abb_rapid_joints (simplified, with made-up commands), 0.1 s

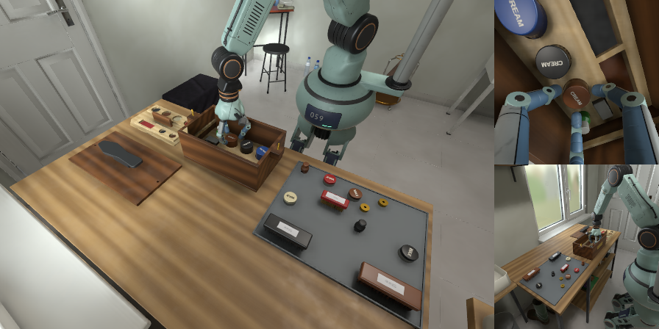R joints 28 33 110 7 30 25, 392 -226 62, 0 -1 -100, 51 -86 0, 53, tips 0 -34 146, 30 17 146, -30 17 146. Torso joints 268. Base. Camera 888 145 561, -59 -36 -72, -53 85 1
MoveAbsJ [28.3,32.9,109.8,7.2,30.1,25.4], v10, fine, tool0;
g_MoveTo 53.0;
Set_thumb [0.0,-34.3,146.1];
Set_index [30.2,17.5,145.9];
Set_middle [-29.8,17.0,146.3];
Set_torso [267.8];
Set_base [0.0,0.0,0.0];

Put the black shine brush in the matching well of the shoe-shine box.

MoveAbsJ [28.0,28.3,109.8,6.3,34.7,25.9], v200, fine, tool0;
g_MoveTo 53.3;
Set_thumb [0.0,-33.9,146.1];
Set_index [30.4,17.8,145.9];
Set_middle [-29.9,17.1,146.3];
Set_base [-0.1,0.1,0.0];
